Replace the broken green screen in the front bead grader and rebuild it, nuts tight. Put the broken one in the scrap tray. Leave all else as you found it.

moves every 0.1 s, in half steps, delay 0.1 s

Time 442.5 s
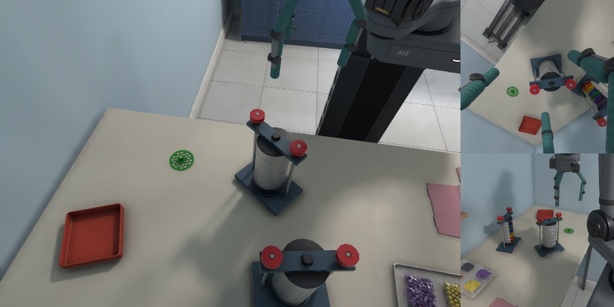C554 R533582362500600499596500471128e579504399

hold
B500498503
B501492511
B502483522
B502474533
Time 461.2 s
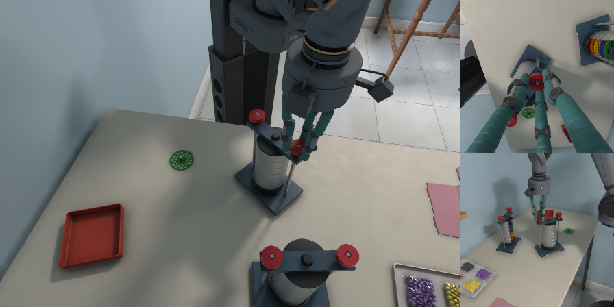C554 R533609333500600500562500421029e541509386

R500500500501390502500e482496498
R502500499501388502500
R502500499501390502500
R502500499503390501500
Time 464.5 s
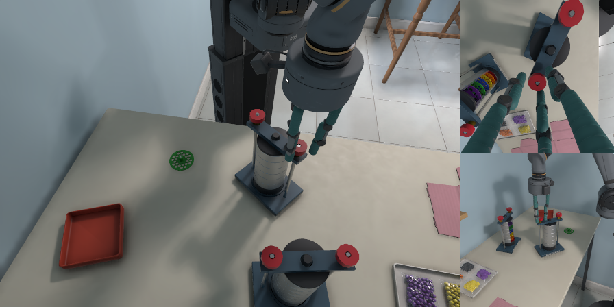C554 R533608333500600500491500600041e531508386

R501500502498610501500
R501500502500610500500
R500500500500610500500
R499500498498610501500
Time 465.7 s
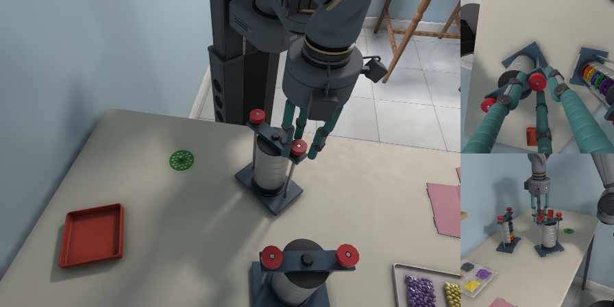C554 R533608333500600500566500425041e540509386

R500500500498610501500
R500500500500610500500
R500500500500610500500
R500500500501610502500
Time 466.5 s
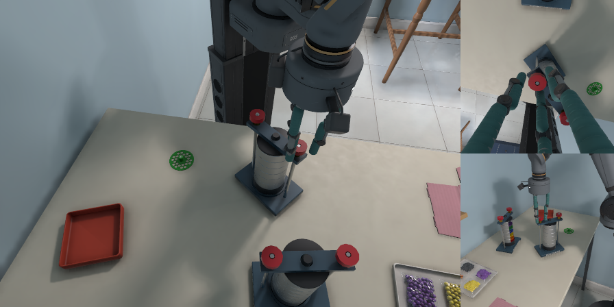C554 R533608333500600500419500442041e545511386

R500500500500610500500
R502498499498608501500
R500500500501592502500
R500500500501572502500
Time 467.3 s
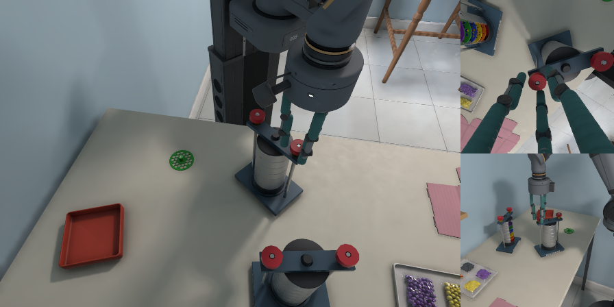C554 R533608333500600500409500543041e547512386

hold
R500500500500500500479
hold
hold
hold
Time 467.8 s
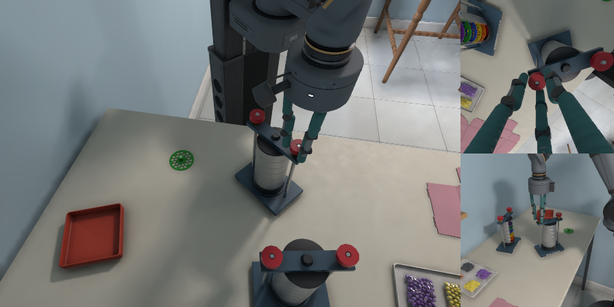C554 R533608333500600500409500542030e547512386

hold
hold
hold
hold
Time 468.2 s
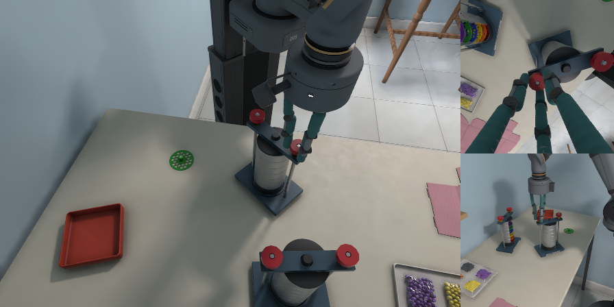C554 R533608333500600500409500543029e547512386

R500500500500496500500
R500500500500472500500
R500500500500442500500
R500500500500416500500
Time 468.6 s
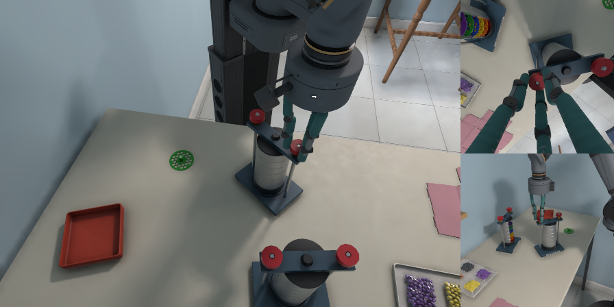C554 R533608333500600500402500522029e547512386

R500500500500398500500
R500500500500390500500
R500500500501388502500
R500500500503390501500
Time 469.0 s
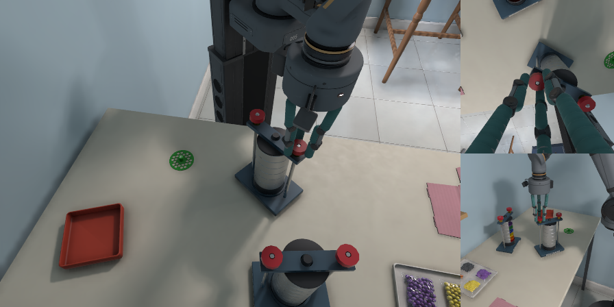C554 R533608333500600499416500445029e545511386

R500500500503390501500
R500500500501388502500
R500500500501388502500
R500500500503390501500
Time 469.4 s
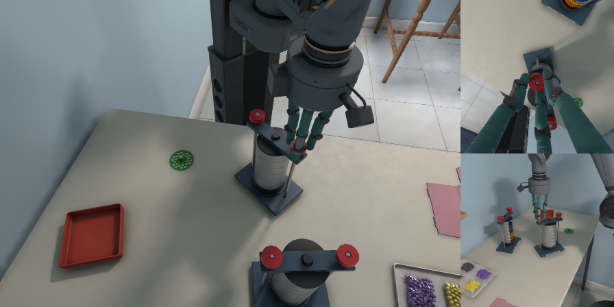C554 R533608333500600499484499401029e543509386

R500500500503390501500
R499500498501390502500
R499500498500390500500
R499500498500388500500
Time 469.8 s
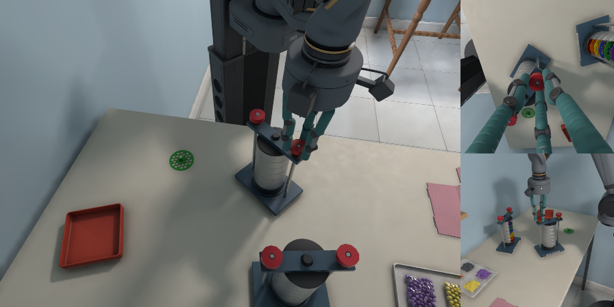C554 R533608333500600500570500429029e540509386

R499500498501388502500
R502500499501390502500
R502500499500390500500
R502500499502390499500
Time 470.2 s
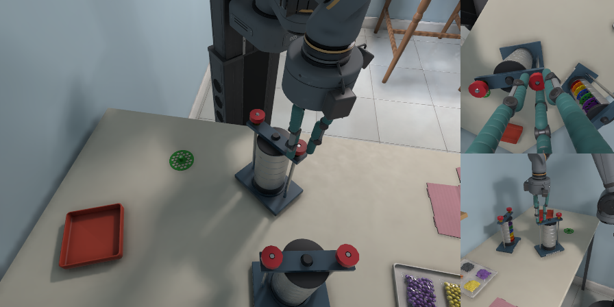C554 R533608333500600499600500493029e538508386

R502500499503390501500
R502500499501388502500
R502500499503388501500
R502500499503390501500
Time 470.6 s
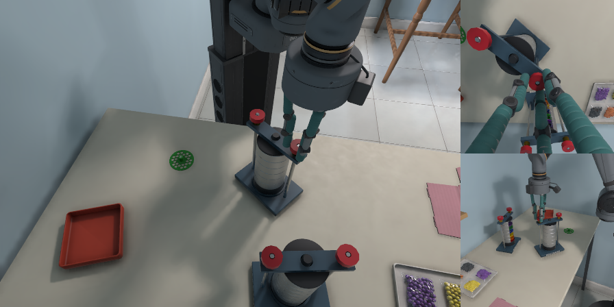C554 R533608333500600500564500577029e535508386

R502500499501390502500
R502500499501390502500
R500500500503388501500
R500500500501388502500
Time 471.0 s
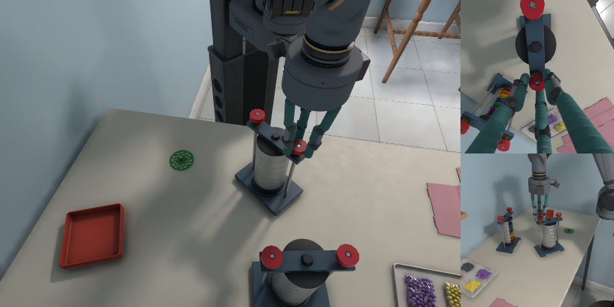C554 R533608333500600500486500599029e531508386

R501500502501390502500
R501500502501390502500
R501500502501392502500
R500500500501406502500
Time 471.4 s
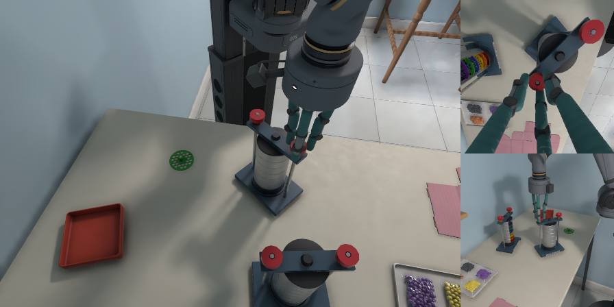C554 R533608333500600500424500565029e528508386

R500500500501428502500
R500500500501460502500
R500500500501486502512
hold
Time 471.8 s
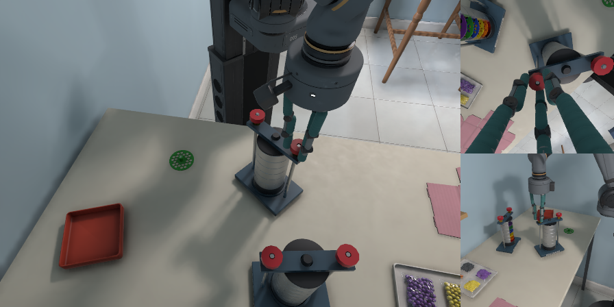C554 R533608333500600500407500536033e527508386

hold
hold
hold
hold
R500500500500530500500
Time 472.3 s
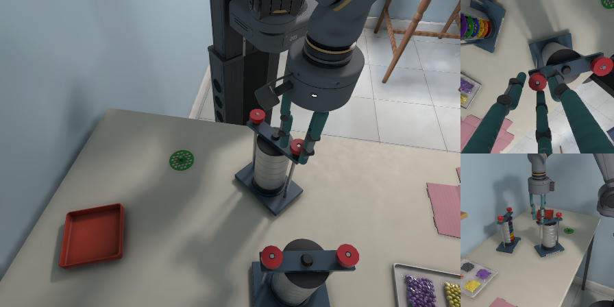C554 R533608333500600500407500536041e528508386

R500500500499562498500
R500500500499586498500
R498500501500602500500
R501500502500610500500
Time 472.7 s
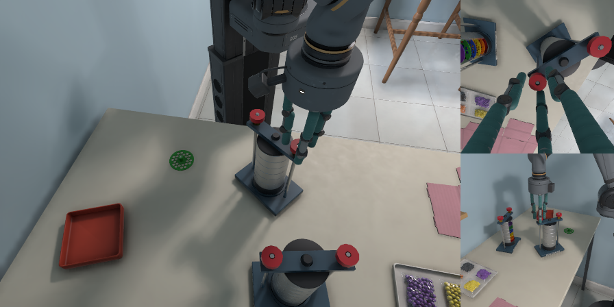C554 R533608333500600500444500583041e529508386

R503500501500610500500
R500500500500610500500
R500500500500610500500
R500500500500612500500
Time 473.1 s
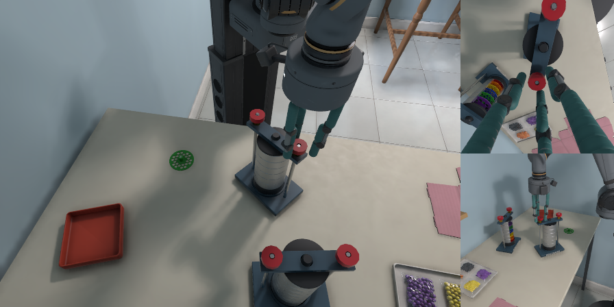C554 R533608333500600500513500599041e532508386

R500500500501610502500
R500500500501610502500
R500500500500610500500
R500500500498610501500
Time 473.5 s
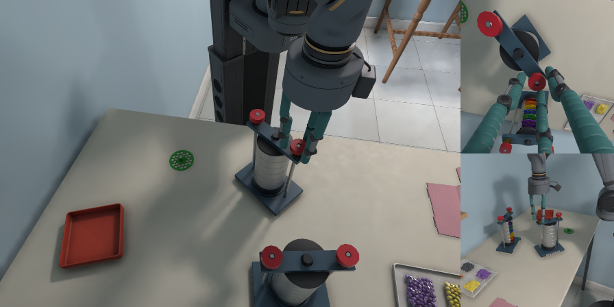C554 R533608333500600500582500557041e535508386

R500500500498610501500
R500500500500610500500
R500500500500612500500
R500500500500610500500
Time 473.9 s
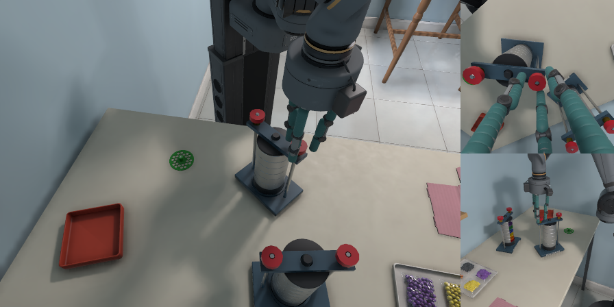C554 R533608333500600500597500478041e538508386

R500500500500610500500
R500500500501610502500
R500500500499612503500
R502500499498610501500
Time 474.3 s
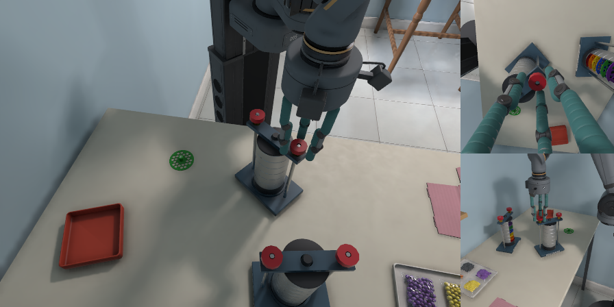C554 R533608333500600501549500413041e541509386

R500500500500610500500
R500500500500610500500
R500500500499610503500
R500500500499610503500
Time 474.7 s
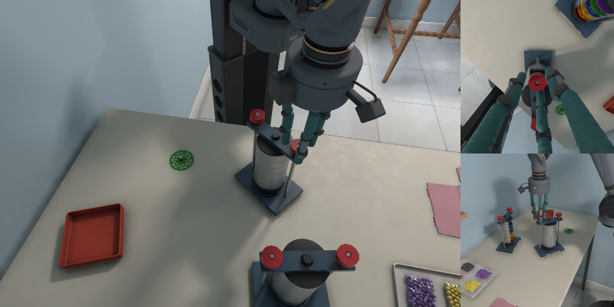C554 R533608333501600500468500405041e544510386

R500500500500610500500
R500500500500610500500
R500500500500612500500
R500500500500610500500
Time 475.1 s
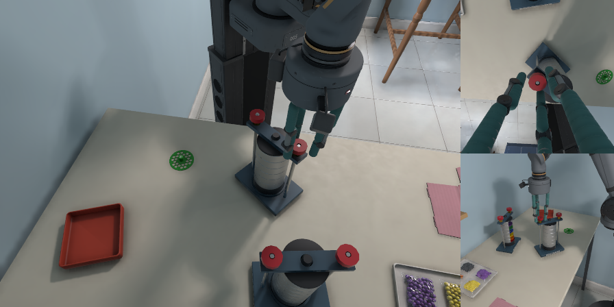C554 R533608333500600500408500460041e546511386

R500500500501608502500
R500500500501594502500
R500500500500574500500
R500500500498542501500
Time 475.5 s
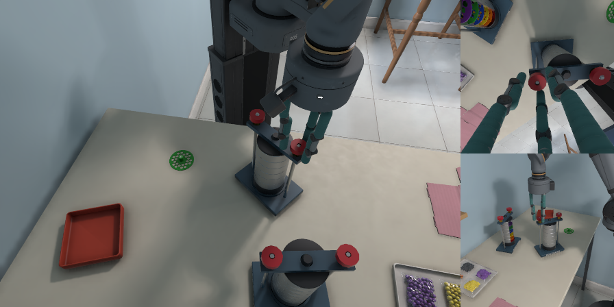C554 R533608333500600500408500538041e547512386

hold
hold
hold
R500500500502500499479
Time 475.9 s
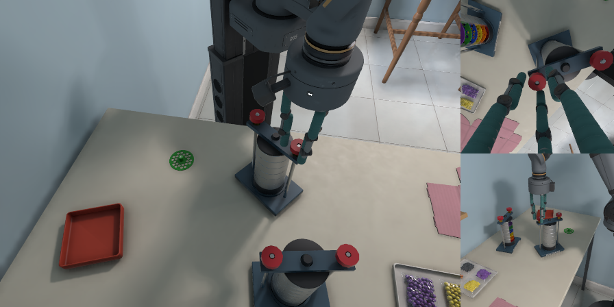C554 R533608333500600500410500544041e547512386

hold
R500500500500500500500
hold
hold
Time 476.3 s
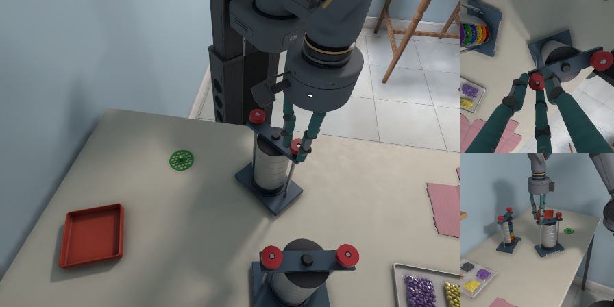C554 R533608333500600500410500544030e547512386

hold
hold
hold
R501500502500484500500
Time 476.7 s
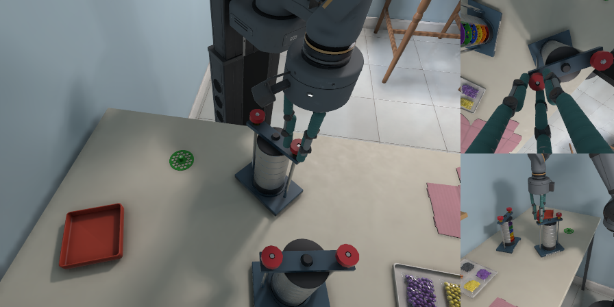C554 R533608333500600500410500544029e547512386

R501500502500456500500
R501500502500426500500
R501500502500404500500
R501500502500394500500
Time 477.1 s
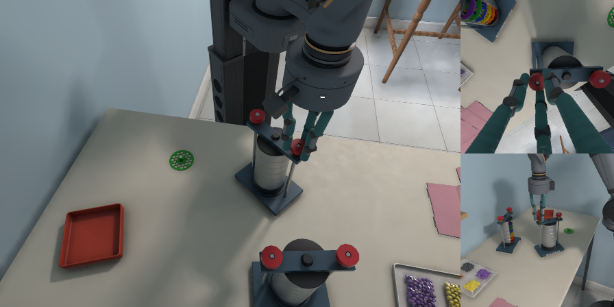C554 R533608333500600500401500485029e546511386

R501500502502390499500
R500500500502390499500
R500500500500390500500
R500500500500388500500
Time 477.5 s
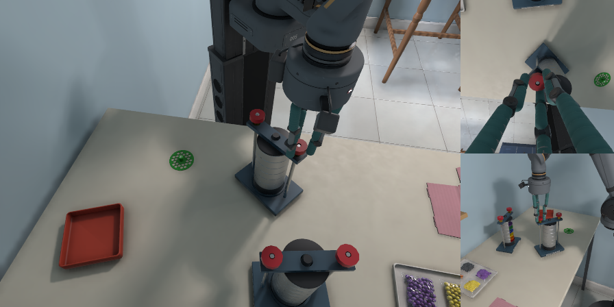C554 R533608333500600500445500417029e545510386

R500500500502390499500
R500500500502390499500
R500500500500388500500
R500500500500390500500
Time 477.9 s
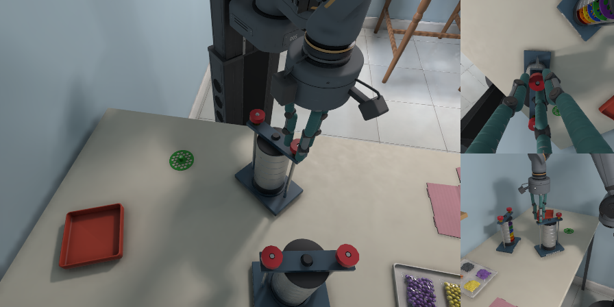C554 R533608333500600499524499403029e542509386

R499500498502390499500
R499500498500388500500
R499500498501388502500
R499500498501390502500
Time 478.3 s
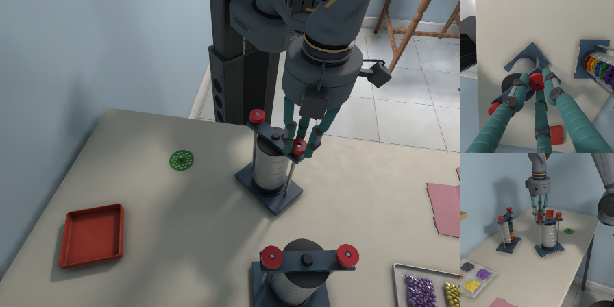C554 R533608333500600500583500444029e540509386

R499500498500390500500
R499500498500388500500
R501500497500388500500
R502500499500390500500
